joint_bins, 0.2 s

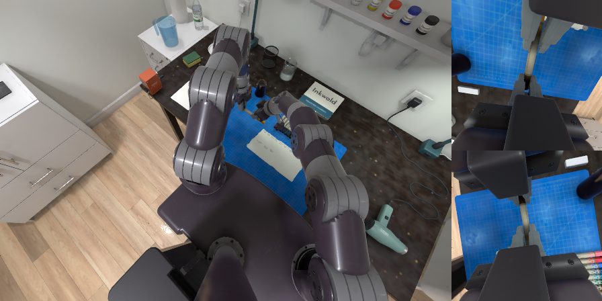R joints -41 79 18 31 38 38 -78, 469 280 105, -1 49 -87, 100 2 0, 14. L joints 26 56 27 69 14 32 -127, 467 359 96, 0 -14 -99, -100 -2 0, 13. Torso joints 804. Camera -13 42 895, 29 26 -92, 66 -75 0

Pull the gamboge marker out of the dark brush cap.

128 128 129 128 128 128 127 1 128 128 128 128 128 128 128 1 128
